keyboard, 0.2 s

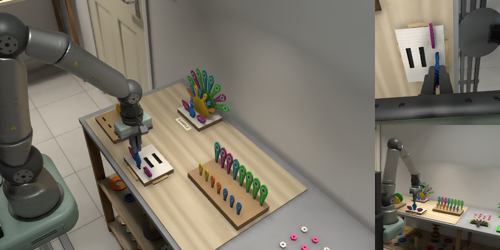R -171 853 871, 0 100 0, -82 0 -57, 6. Camera 971, 0 65 76, 100 0 0

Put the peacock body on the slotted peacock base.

> f3
